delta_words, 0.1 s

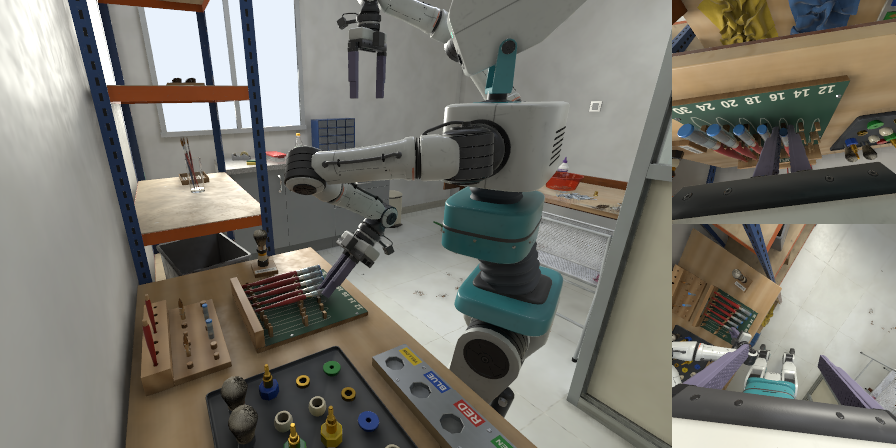R 95 -22 1067, 0 100 0, 62 0 78, 128. L -38 472 782, -62 71 -33, 47 0 -88, 14. Base. Camera 1316, -1 34 94, 100 2 0

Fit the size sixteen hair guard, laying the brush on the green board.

R right 0 L left 1 down 5 tipaway 0 close 14 B500500500
